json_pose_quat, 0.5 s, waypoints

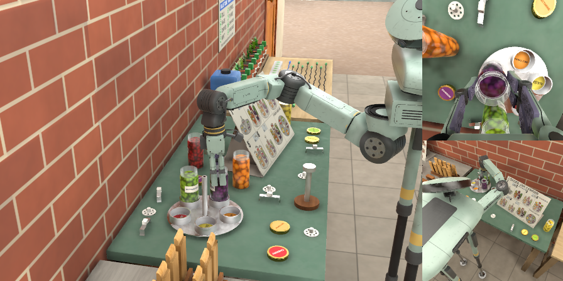R 719 162 109, -7 -1 -100, -21 98 0, 57. Base. Camera 416 1539 848, 21 -89 -40, -97 -23 -1
{"arm": {"position": [0.719, 0.162, 0.109], "rotation": [0.036, 0.104, -0.994, 0.003], "gripper": 0.057}, "base": [0.000, 0.000, 0.000]}

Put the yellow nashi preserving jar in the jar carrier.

{"arm": {"position": [0.719, 0.162, 0.120], "rotation": [0.036, 0.099, -0.994, 0.003], "gripper": 0.068}}
